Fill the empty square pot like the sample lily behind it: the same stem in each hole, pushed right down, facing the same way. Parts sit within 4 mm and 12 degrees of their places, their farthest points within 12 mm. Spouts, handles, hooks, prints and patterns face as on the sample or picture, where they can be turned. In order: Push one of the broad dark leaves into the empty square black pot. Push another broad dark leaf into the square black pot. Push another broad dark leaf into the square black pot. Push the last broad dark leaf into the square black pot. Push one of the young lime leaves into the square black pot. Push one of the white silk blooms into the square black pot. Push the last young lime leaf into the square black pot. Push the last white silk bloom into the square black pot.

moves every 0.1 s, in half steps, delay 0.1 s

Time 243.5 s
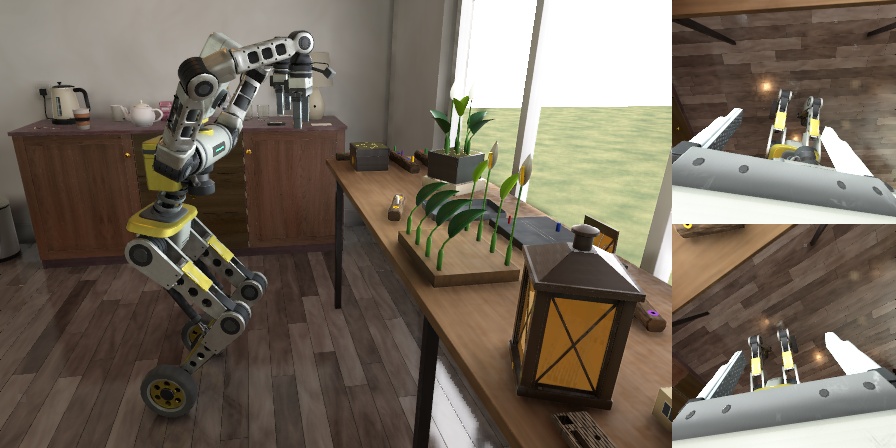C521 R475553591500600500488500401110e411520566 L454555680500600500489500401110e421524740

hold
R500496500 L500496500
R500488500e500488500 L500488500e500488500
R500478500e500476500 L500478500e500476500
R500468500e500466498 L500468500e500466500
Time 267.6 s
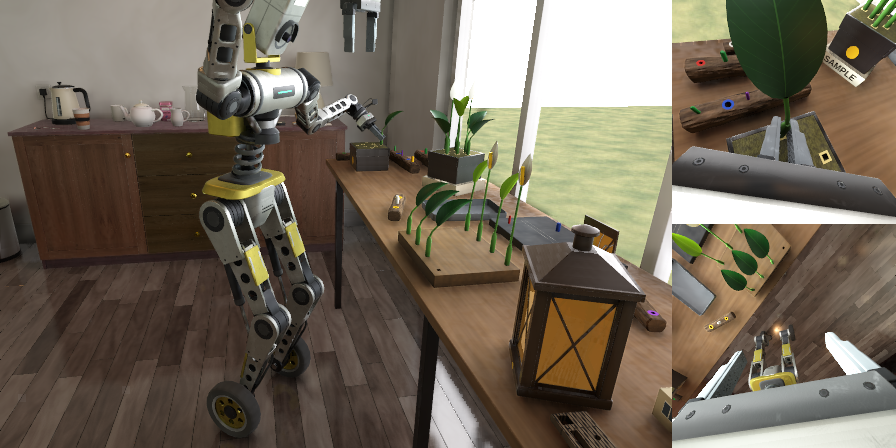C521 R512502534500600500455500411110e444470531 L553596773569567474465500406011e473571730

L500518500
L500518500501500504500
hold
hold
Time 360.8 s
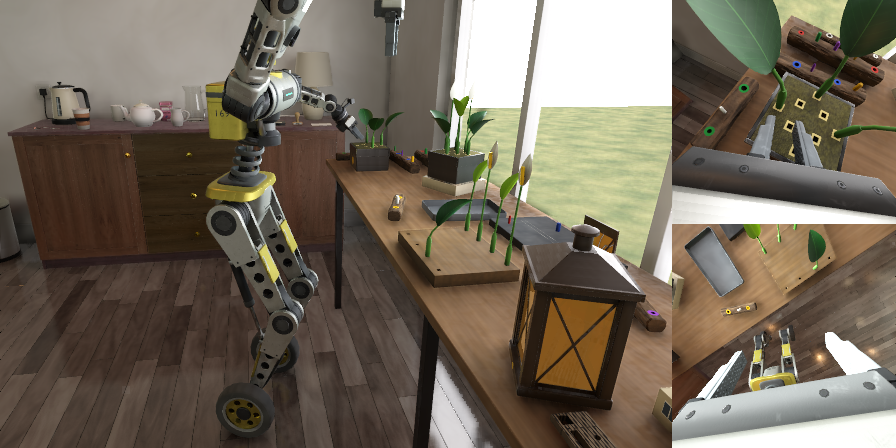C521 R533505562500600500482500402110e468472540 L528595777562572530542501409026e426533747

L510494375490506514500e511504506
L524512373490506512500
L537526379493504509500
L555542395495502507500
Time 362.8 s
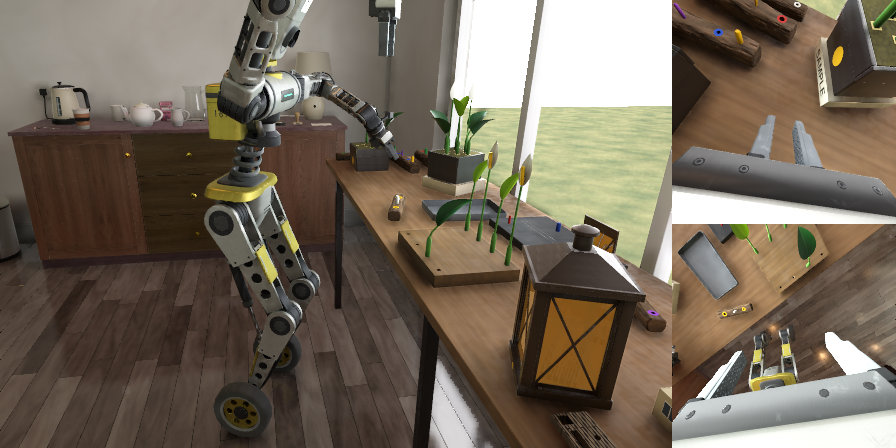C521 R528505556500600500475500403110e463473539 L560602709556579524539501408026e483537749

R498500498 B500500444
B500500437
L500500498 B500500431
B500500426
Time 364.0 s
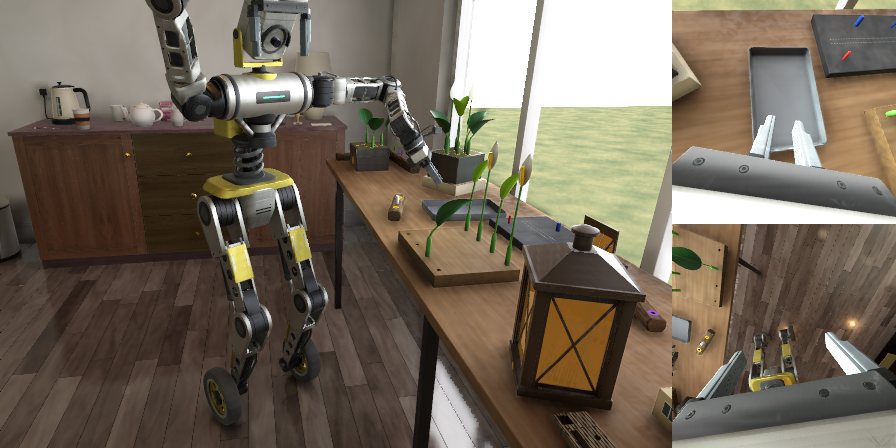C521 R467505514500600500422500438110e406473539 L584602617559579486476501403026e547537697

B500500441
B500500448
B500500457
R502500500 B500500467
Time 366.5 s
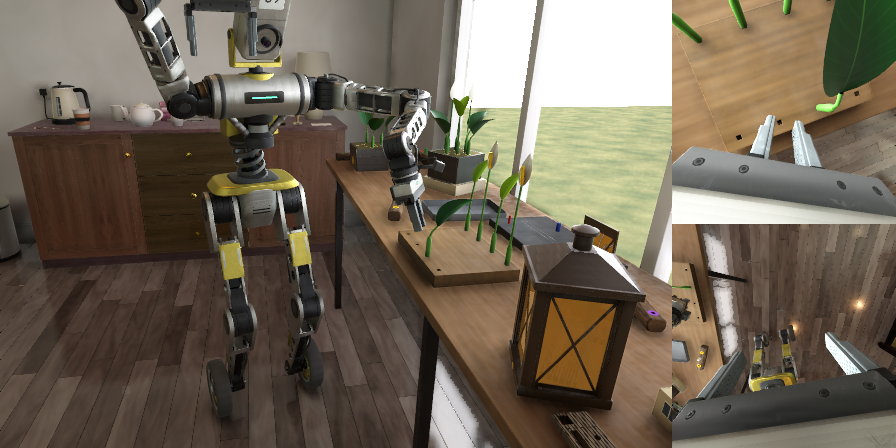C521 R440505510500600500410500457110e385473550 L553609529529595488462500408026e556541604

L493504467501500504500
L499500480498500502500
hold
hold
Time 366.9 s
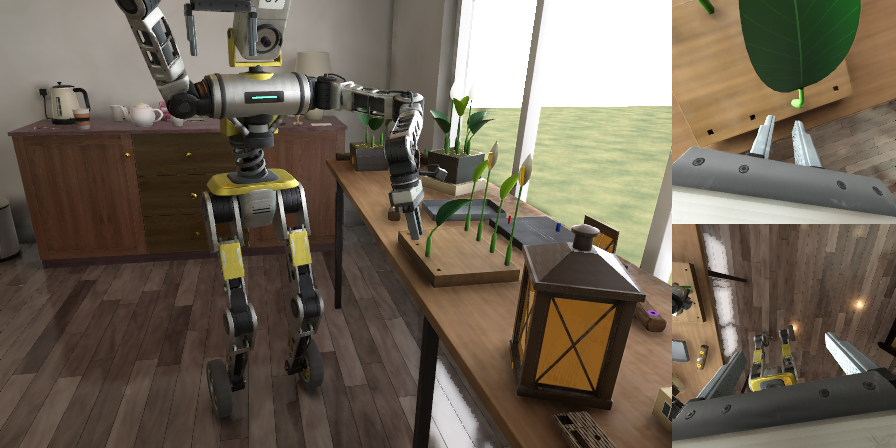C521 R440505510500600500410500457110e385473550 L550610521525596490463500407026e551542595

L500500500500500500500
hold
hold
L504502489500500502500
L511506476503498504500
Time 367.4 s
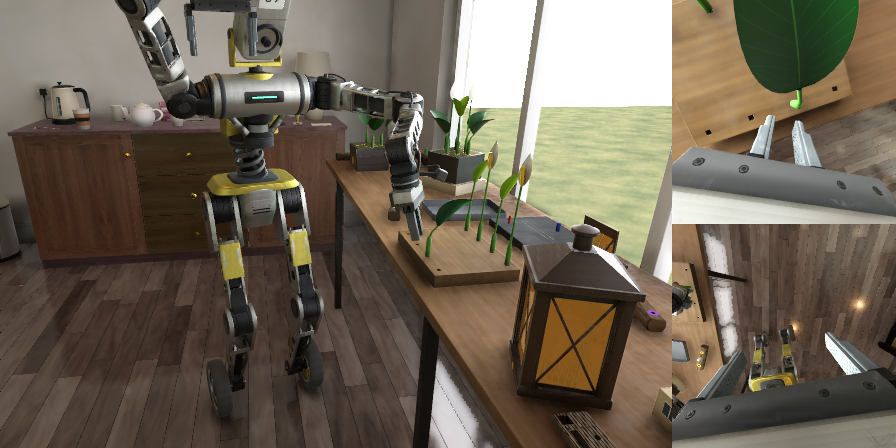C521 R440505510500600500410500457110e385473550 L550610520525596490463500407026e551542595

L520508473503498506500
L529508478503498506500
L526506486
L515504492500498500500
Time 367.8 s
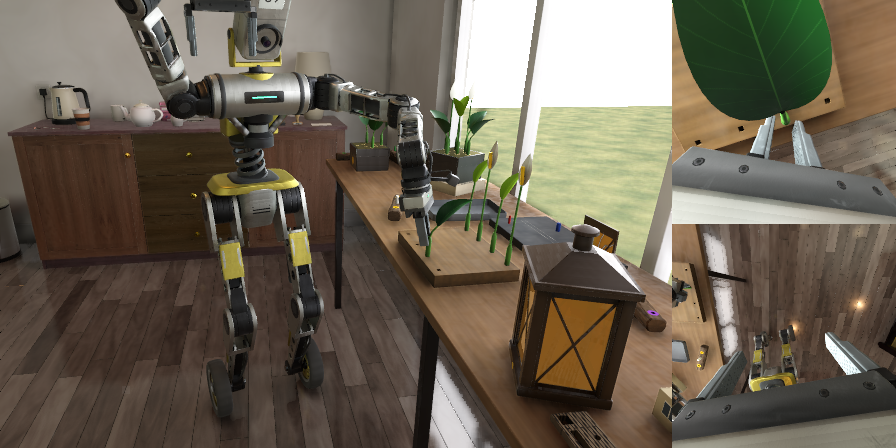C521 R440505510500600500410500457110e385473550 L555611515521597492464500407026e547543591

L510502497
hold
hold
L500498500500500500474
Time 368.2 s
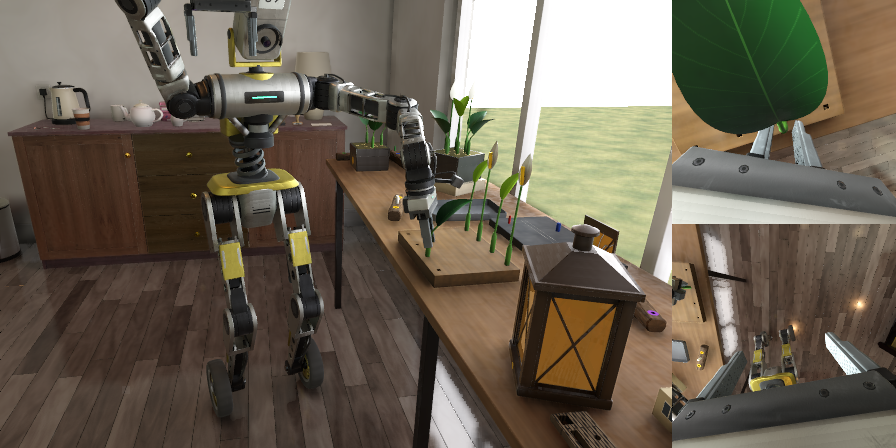C521 R440505510500600500410500457110e385473550 L557612514521597492465500406026e546544589

hold
hold
L500500500
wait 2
L500488500
L500474500
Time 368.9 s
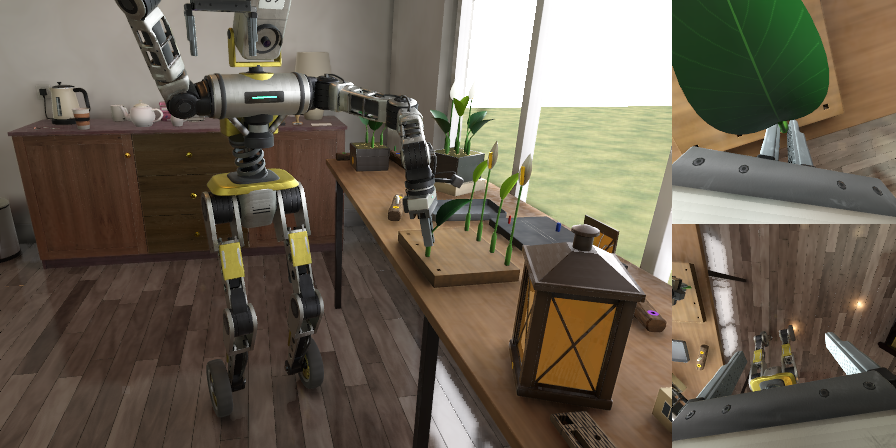C521 R440505510500600500410500457110e385473550 L557612514521597492465500406011e546544589

L500462500
L499458504
L497454521500494500500
L492456546500488500500e534470541
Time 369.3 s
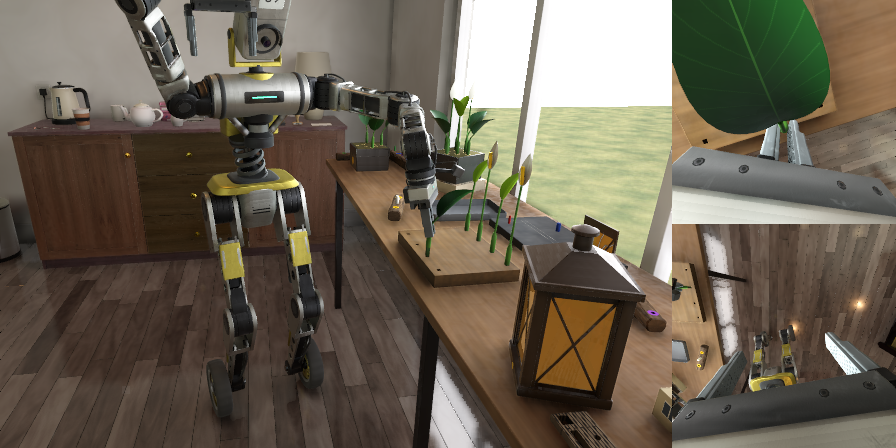C521 R440505510500600500410500457110e385473550 L556604515521597492465500406011e547541590

L489462576500482500500e548468564
L484468601500478502500
L482472614502474502500
L480474616502472502500
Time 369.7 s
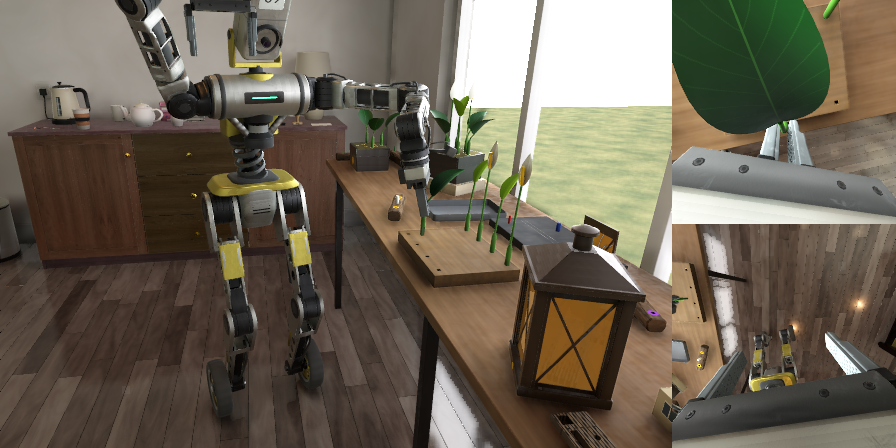C521 R440505510500600500410500457110e385473550 L554596529522597494477499403011e556535603

L479476616502472500500
L481476618502472500500e525486585
L482476614502472502500
L483478606502474502500
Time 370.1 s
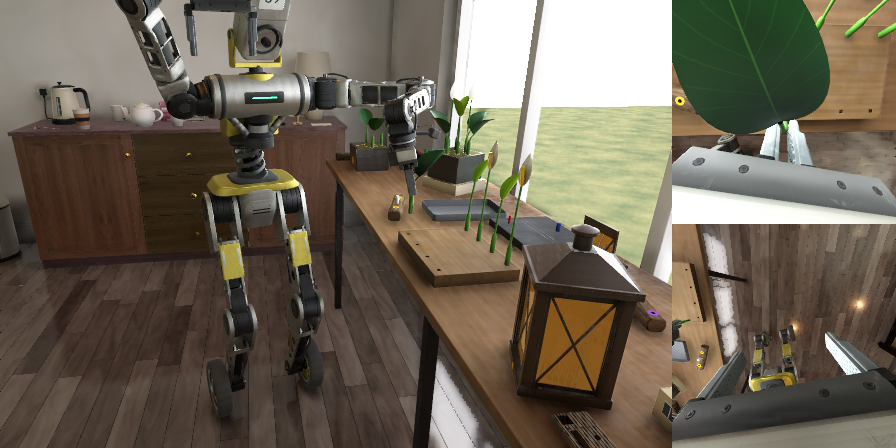C521 R440505510500600500410500457110e385473550 L550590554524597499497499400011e564533622

L486484585502480500500
L491488560502484500500
L493492535500490502500
L497496519
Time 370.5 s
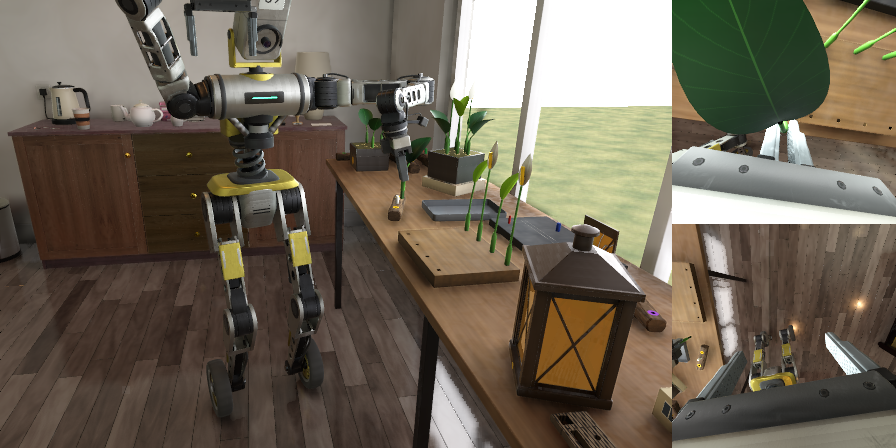C521 R440505510500600500410500457110e385473550 L547586573523597503512500401011e566532636

L499500508500498500500
hold
hold
B500500501
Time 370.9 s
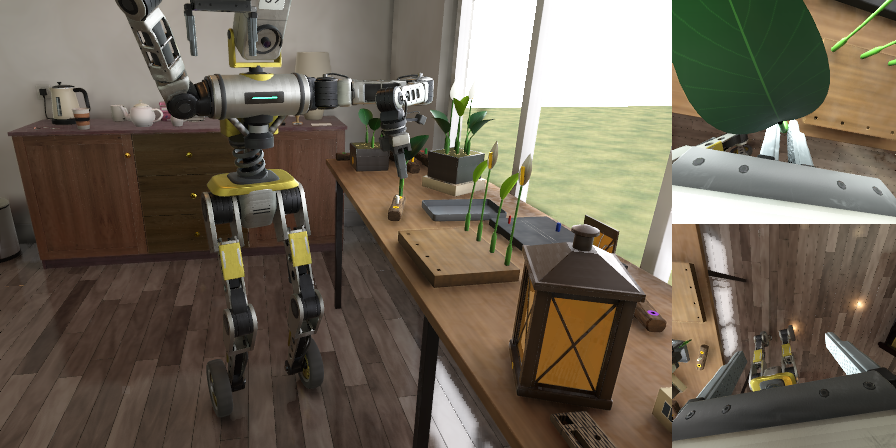C521 R440505510500600500410500457110e385473550 L547586575523597503514500401011e566532639

B500500507
B500500518
L500500502 B500500532
R502500502 B500500544
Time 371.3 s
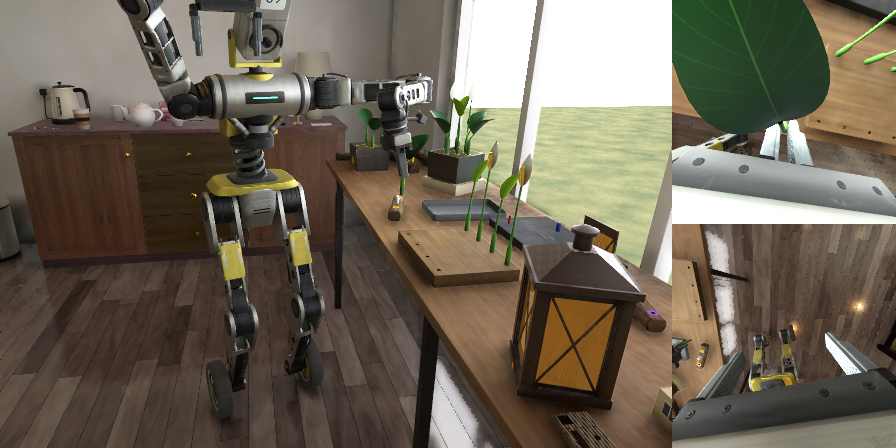C521 R444505510500600500411500454110e387473549 L549586579523597504518500402011e565532642

R504500501 B500500555
L500500502 B500500563
B500500570
L500500502 B500500574
